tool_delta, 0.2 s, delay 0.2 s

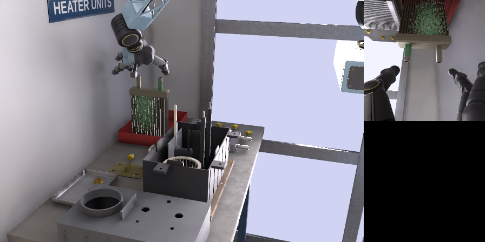R -129 334 1456, 17 63 76, -97 -2 24, 123, tips 0 -74 176, 30 124 157, 0 72 178, -30 124 157. Base. Camera 651, 1 35 94, 100 -2 0

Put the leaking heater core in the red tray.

R504499503499500500501t500499500i500500501m500500500r500500500 B500500500
